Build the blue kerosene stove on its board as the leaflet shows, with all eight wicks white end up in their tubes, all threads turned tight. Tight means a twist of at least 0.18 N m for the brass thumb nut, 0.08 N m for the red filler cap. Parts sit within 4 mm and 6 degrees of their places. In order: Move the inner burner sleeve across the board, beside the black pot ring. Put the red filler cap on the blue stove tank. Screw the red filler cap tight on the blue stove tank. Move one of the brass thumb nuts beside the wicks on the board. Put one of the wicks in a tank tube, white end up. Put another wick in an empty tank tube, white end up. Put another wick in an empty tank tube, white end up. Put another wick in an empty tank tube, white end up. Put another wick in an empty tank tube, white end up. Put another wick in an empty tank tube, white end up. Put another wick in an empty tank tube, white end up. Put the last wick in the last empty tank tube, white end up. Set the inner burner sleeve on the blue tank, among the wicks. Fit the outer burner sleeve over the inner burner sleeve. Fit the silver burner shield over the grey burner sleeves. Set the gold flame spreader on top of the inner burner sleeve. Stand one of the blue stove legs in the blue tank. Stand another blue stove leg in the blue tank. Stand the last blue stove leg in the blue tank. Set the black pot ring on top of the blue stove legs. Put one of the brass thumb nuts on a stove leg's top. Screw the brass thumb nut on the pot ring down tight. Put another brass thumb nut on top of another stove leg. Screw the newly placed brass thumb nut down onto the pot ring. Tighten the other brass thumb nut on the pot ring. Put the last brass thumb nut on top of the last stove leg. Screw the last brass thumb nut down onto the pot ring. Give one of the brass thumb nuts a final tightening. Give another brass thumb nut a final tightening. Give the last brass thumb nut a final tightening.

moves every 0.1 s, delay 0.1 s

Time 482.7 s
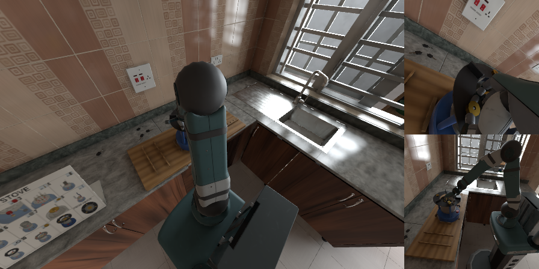C550 R467652391497600494478505597008t514531606i519562607m506545563e497537306 E452550

Rt507514492i502487494
Rt502505498i500495499
Rt499499500i499500500
Rt499497500i499502500
Rt499495499i499504499
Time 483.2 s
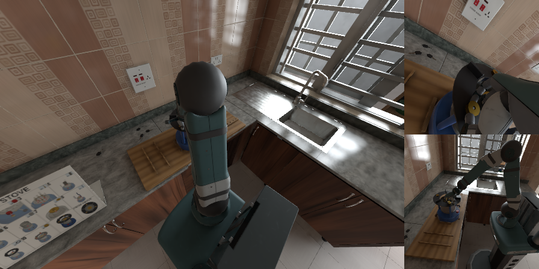C550 R467652391497600495478505597009t514530607i519564608m506545563e497537306 E452550

Rt501492499i498508499m500499505
Rt502492500i498508500m500498507
Rt503496500i499504500m500498507
Rt502500500m500500506
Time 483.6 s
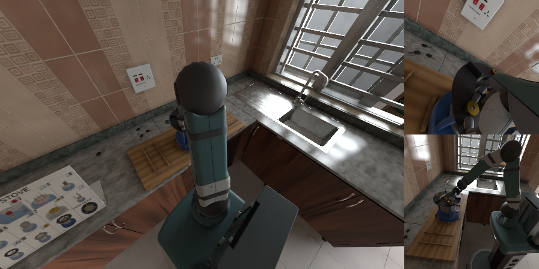C550 R467652392497600494478505598020t514522606i517571607m507544567e497537306 E452550

Ri500499501m500500505
hold
hold
hold
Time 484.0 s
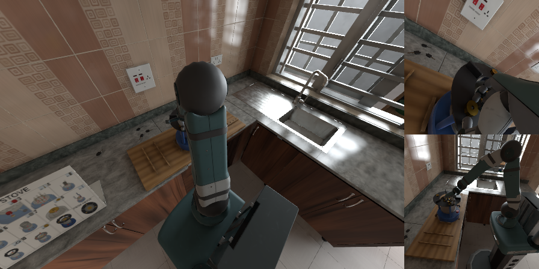C550 R467652392497600494478505598020t516522606i517571608m506543574e497537306 E452550

R500500500500497498500i500499500
R500500500501494496500t500502500i500497499m500500499
R500500500502491495500t501504499i501495498m500500497
R500499500503489493500t501501500i500501500m500500501
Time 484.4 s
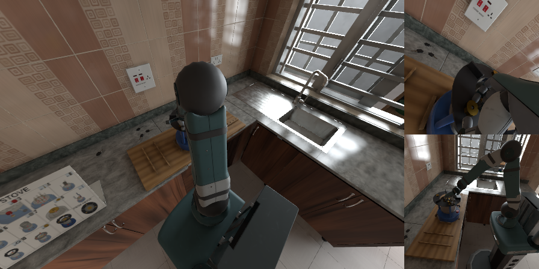C550 R468652392502600496471505596017t516524606i517569607m506543573e497537306 E452550

R500499500503486492500i500502501
R499499500504485491500m500500502
R499500500505485491500
R499500500505485491500
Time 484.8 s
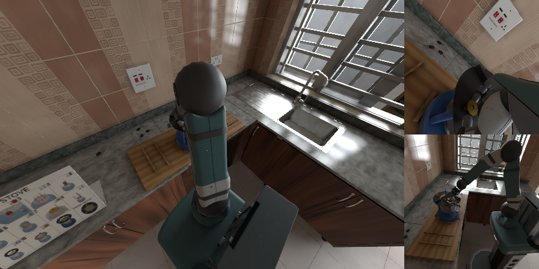C550 R468652392513599502455504589018t517524606i517570608m506543574e496537306 E452550

R499500500505485491500
R499500500506485492500
R499500500507486492500
R499500500508486492500
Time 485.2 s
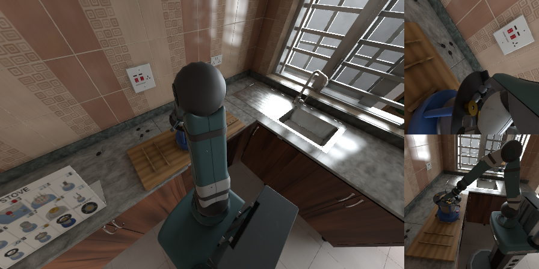C550 R468652393524596514437504578018t517524606i517570608m506543574e496537306 E452550

R500500500509486492500
R500500499509487492500
R499500499509488493500
R499500500508489493500
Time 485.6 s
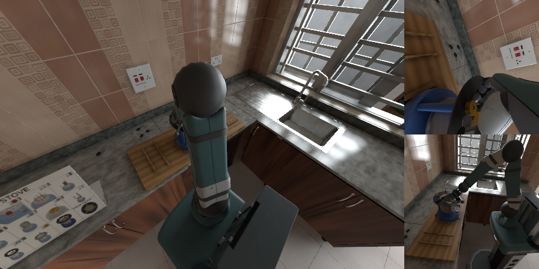C550 R468652393530590531423504564018t517524606i517570608m506543574e496537304 E452550

R500501500506492495500
R500501500505495497500
hold
R500501500501499499500
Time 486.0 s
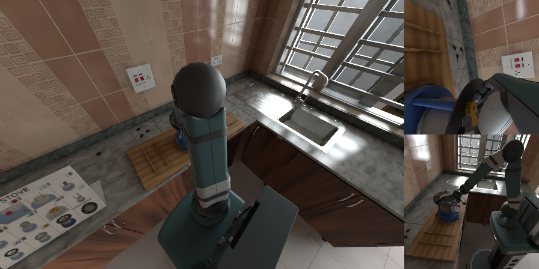C550 R468651394532585542417504556018t517524606i517570608m506543574e496537304 E452550

hold
hold
Rt500505500i500495500
R500500500
hold
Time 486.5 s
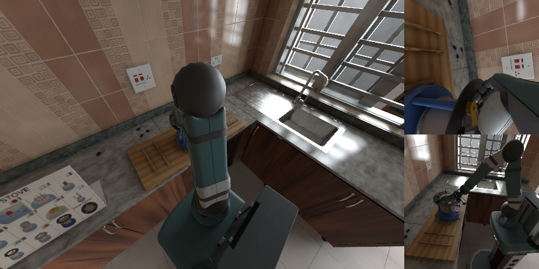C550 R468651394532584543417504556017t517524606i517570608m506543574e496537304 E452550

Ri500495500
Rt500497500i501495500
Rt500501499i501497499
Rt501509496i502491495m500500497
Rt502518493i503484491
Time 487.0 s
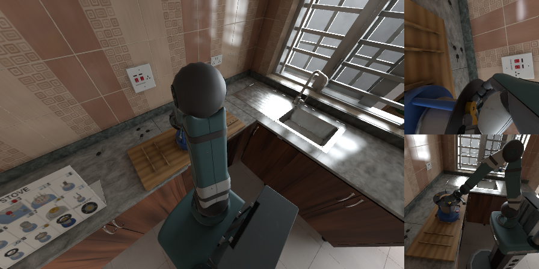C550 R468651394532584543417504556013t517526606i518564608m506543574e496537304 E452550

R500500499499501500500t502518492i503483490m500500497
R500500499497503502500t502517493i503483491m500500497
R500500499494507504500t503519491i503482490m500500497
R500501499491510506500t502519491m500500497
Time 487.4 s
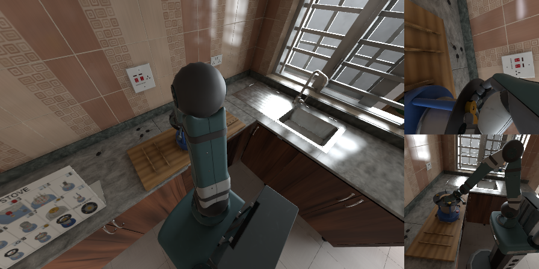C550 R468651394532586541418504557009t517529606i521563607m507543571e496537304 E452550

R500501499490512507500m500500497
R501500500490513508500t504519490m500500497
R501500500491514508500
R501500500492515508500i504482491m500500497
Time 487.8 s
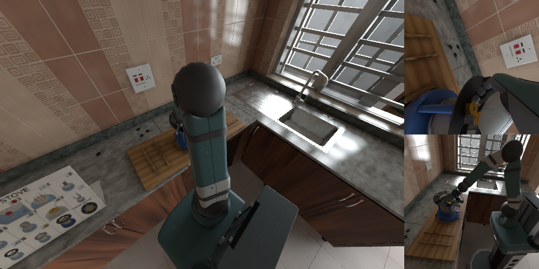C550 R467652393527594522430504571008t514530607i518562606m507543566e495537305 E452550

R501500499492515508500
R501500499493516509500
R502500500494516509500t508519489m500501498
R502500500494516509500
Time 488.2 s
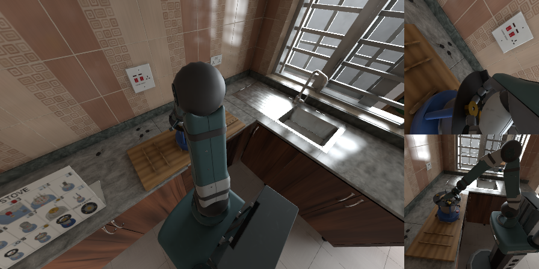C550 R467652392518598507446504584008t511530607i518562607m507543564e495537306 E452550

R502501499494516509500
R503501499495517509500t512519488m500501500
R503501499496516509500
R503500500497514507500t510518490
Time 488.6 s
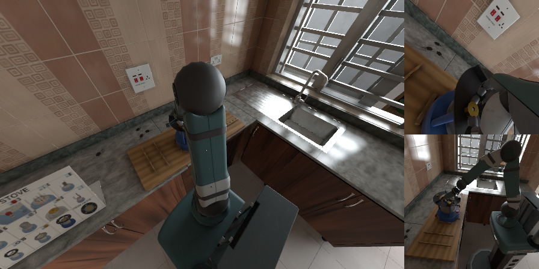C550 R466652391506600498463504593007t508531606i518561607m507545563e495537306 E452550

R503500500497511506500
R503501501498507503500
R504500501
R504500501500501500500
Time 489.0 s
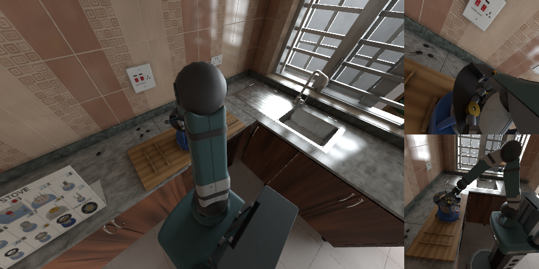C550 R467652391497600494477505597008t512530607i518562607m507545563e496537306 E452550

hold
Rt505514493i503486493
Rt501505498i501495498
Rt500499500i500501500
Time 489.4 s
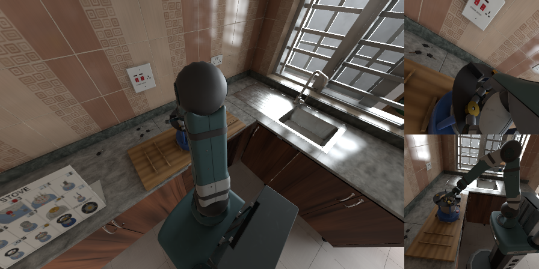C550 R467652392497600494478505597008t513530607i519562607m507545563e497537306 E452550

Rt499497500i498502500
Rt499495500i499504500
Rt501491499i499508500m500499505
Rt503493500i499508500m500499506
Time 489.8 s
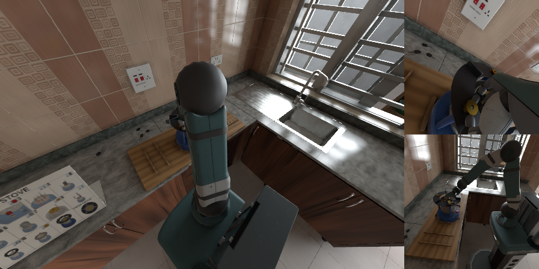C550 R468652392497600494478505597014t512526607i517566607m507545563e497537306 E452550

R499500499t504497499i499505500m500500506
Ri500501500m500500506
R499500500m500499505
Rt501501500m500499504
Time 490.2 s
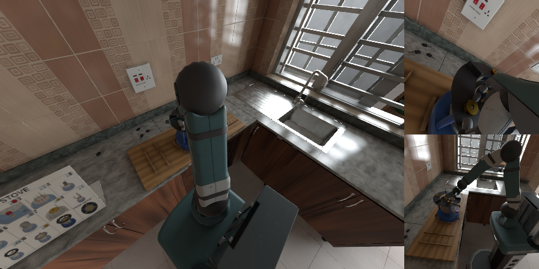C550 R468652392497600494478505597022t516522606i517572607m507544571e497537306 E452550

hold
hold
R500492503501499499500
R499485507502497498500
R499484515504493496500
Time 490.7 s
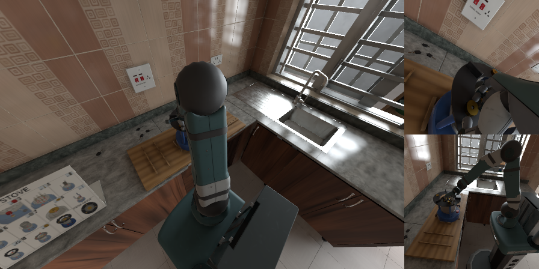C550 R467651392497600494477505597020t516522606i517572607m507543574e497537306 E452550

R498488522505490493500
R498493526506488492500
R498496527506487491500
R497496527507487491500
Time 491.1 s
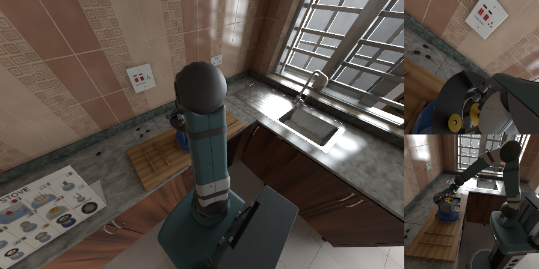C550 R467646402508600502463501593020t516522606i517572607m507543574e496539309 E452550

R497496527507487491500
R497496527507487491500
R498496527507487490500
R498496527507487490500
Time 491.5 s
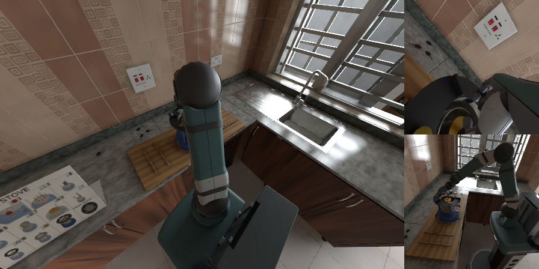C550 R467644414520597514445499584020t516522606i517572607m507543574e494541316 E452550

R498496528507487490500
R497496528507488490500
R497497527507488490500
R498499526507488490500
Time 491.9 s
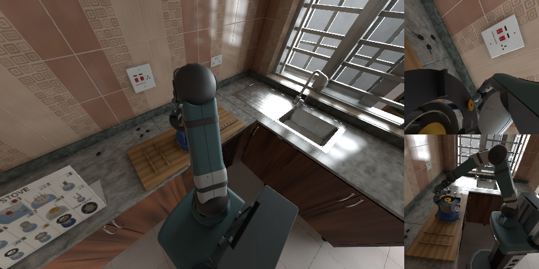C550 R466642425529592526432500574020t516522606i517572607m507543574e493544321 E452550

R498502523507490491500
R499509517505493494500
R499513510503496496500
R500510504
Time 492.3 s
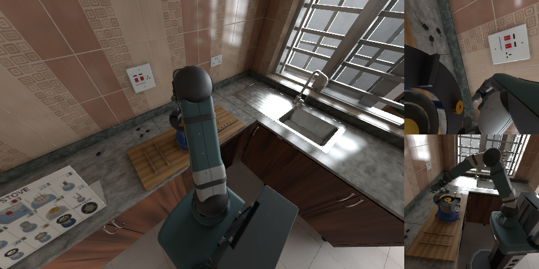C550 R466644435535585538422504563020t516522606i517572607m507543574e491549328 E452550

hold
hold
hold
R500506500
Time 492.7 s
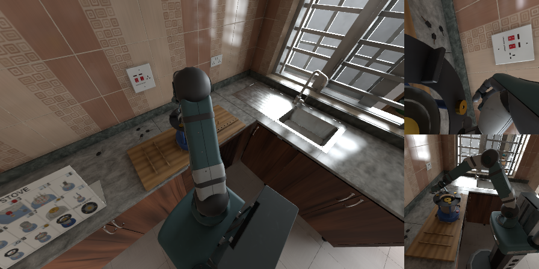C550 R466646436536585539422504562020t516522606i517572607m507543574e491549329 E452550

R500512500t500502499i500497499
R500514500t501500500i499500500
R499511500t500503499i500497499
R499506499t500500501i500500501
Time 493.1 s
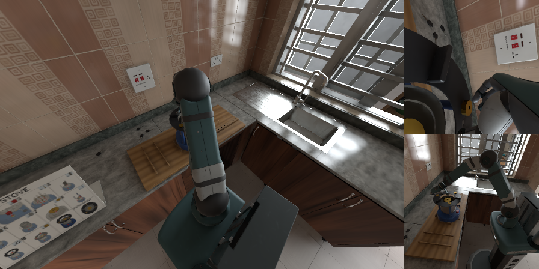C550 R466650436536585539422504562019t516523606i517570607m507543574e491550331 E452550

R500502499
hold
hold
Rt501505500i501495500
hold
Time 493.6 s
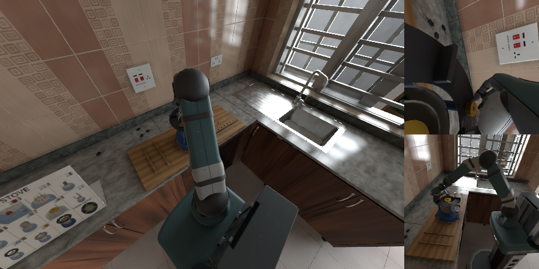C550 R466651436536585539422504562018t516523607i517570608m507543574e490551331 E452550

Ri501495500
Rt500501500i500495500
Rt500500499i500497499
Rt501508496i502490495m500500498
Rt501516492i503484490m500500497
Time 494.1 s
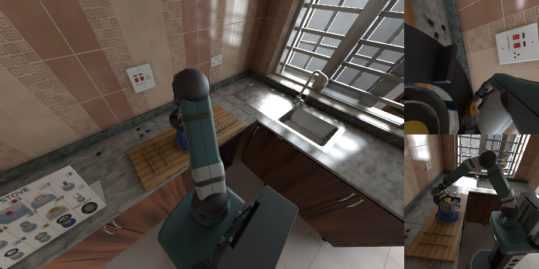C550 R466651436536585539422504562012t517527607i518564608m507543574e490551331 E452550

Rt502519491i503483490m500500497
Rt502519492i504482491m500500497
R500499500498503502500t503519491m500500497
R500499500495506504500m500500497
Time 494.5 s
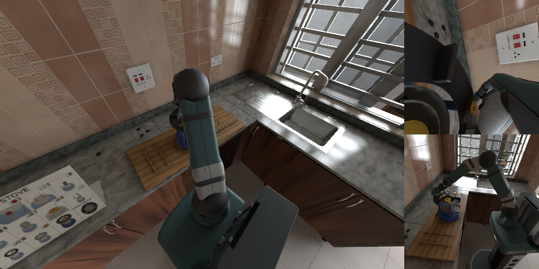C550 R466651436535585539422504562009t516529606i518563607m507543570e490551331 E452550

R501500501493509506500t503519490i504482490m500500497
R500500500492511507500
R500500500491512508500m500500497
R500500500492513508500
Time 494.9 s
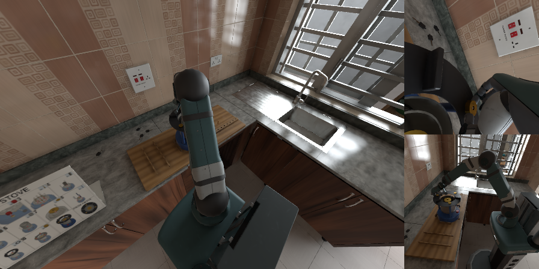C550 R465652435531591526430504572009t516529606i518562607m507544567e490552332 E452550

R500500500492513508500
R500500500493514508500m500501498
R500500500494514508500
R501500500494514508500
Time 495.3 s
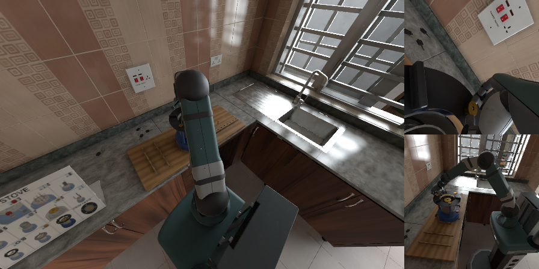C550 R465652435523597510445504583009t513530607i518562607m507544564e490553334 E452550

R501500500494515508500t508519489m500501499
R501500500495515509500
R502500500496515509500
R502501500496515509500
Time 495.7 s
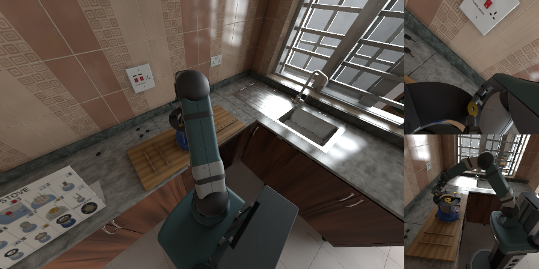C550 R464652434511599500462504592010t512529608i518563607m507545563e490554335 E452550

R502501500496515509500
R503501500497514508500
R503502500497513507500t508520488
R504502500498510506500
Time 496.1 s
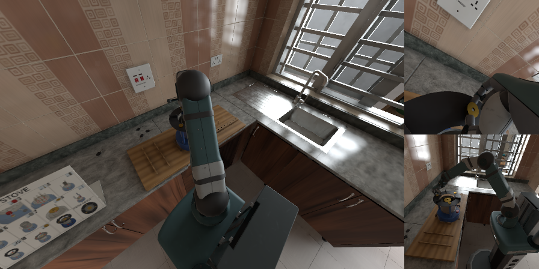C550 R464652434497600495482504598010t512529607i518563608m507545563e491553335 E452550

R504502500498506503500
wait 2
Rt508516491i503485493
Rt503506498i501495498
Rt500499500i500501500
Rt499496501i499503500
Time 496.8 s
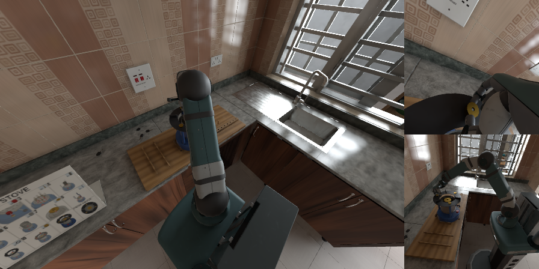C550 R464652434494600495487504599010t513529607i519564607m507545563e492553335 E452550

Rt499495500i498505500
Rt502492500i498508500m500499505
Rt504496499i499506500m500498507
R500499500i500503500m500499508
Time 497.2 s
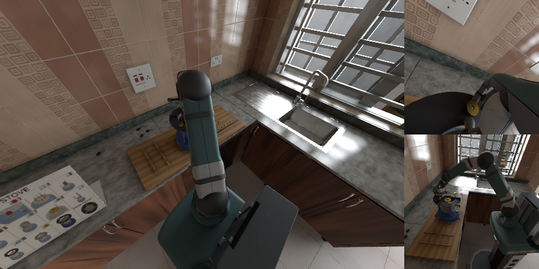C550 R465652434494600494487505599020t513522607i517570607m507545565e492554335 E452550

Rm500500506
Rt501501499m500500505
hold
Rt501500500
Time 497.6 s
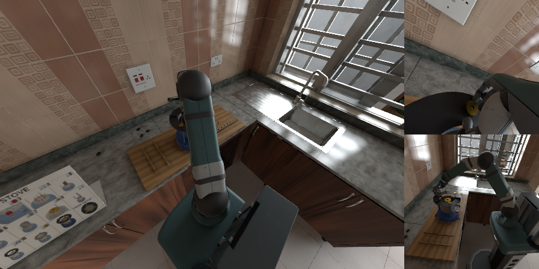C550 R465652434494600494487505599021t516522607i517572608m507544572e492554335 E452550

Rt501500500
hold
R500500500501498499500t500503499i500497499m500500499
R499500500501495497500t501500500i499500500m499500500
R499499500502491494500t500503499i500497499
R499499500502488492500t500500501i500500501m500500501
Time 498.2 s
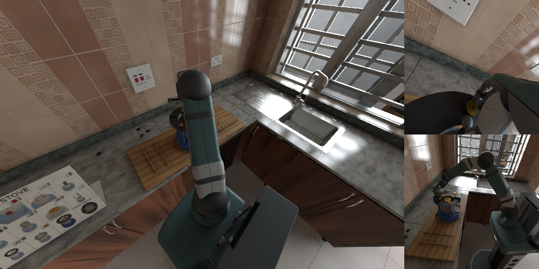C550 R465652434496600495484505599019t517523606i517570607m506543574e492554335 E452550

R499499500503486491500
R499499500503485491500
R499500500504485491500t500499500
R499500500504485491500
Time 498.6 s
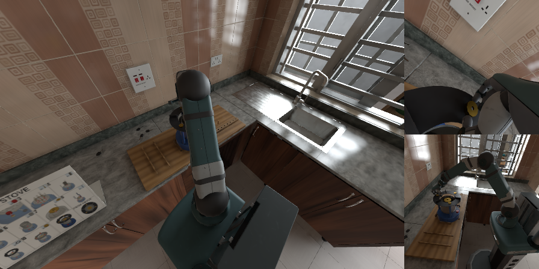C550 R465652434511599500463504593018t517524607i517571608m506543574e491553335 E452550

R500500499505485491500
R500499499506485491500
R499499500506485491500
R499500500507486491500
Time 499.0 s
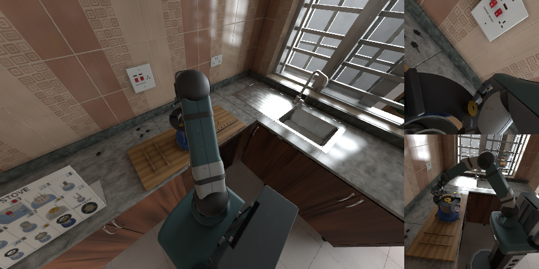C550 R466651435522597510447504584019t517523607i517571608m506543574e491553334 E452550

R499501500508486491500
R499500499508486491500
R499500499509487491500
R500500499510488492500
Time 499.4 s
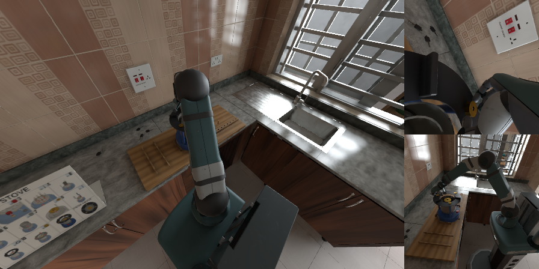C550 R465651435531592525431504572019t517523607i517571608m506543574e490552333 E452550

R500500500511489492500
R500500500511489492500
R500501499511490492500
R500501499510491493500
